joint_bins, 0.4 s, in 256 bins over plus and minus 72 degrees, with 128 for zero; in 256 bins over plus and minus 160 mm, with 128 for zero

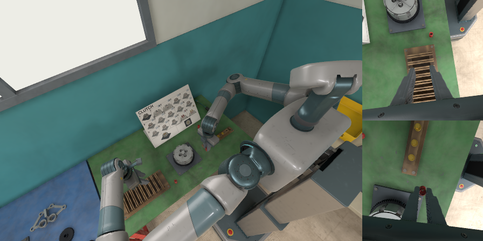R joints 72 0 -99 115 70 -90 21, 356 108 100, -1 0 -100, -100 -9 1, 16. L joints 106 97 -114 116 -80 79 -74, 379 521 199, 0 -27 -96, -100 2 0, 34. Torso joints 815. Base. Camera -1 473 1065, 53 -30 -80, -57 -82 -8

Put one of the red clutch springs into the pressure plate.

132 116 137 99 134 126 130 0 128 128 128 128 128 128 128 69 128 128 128 128
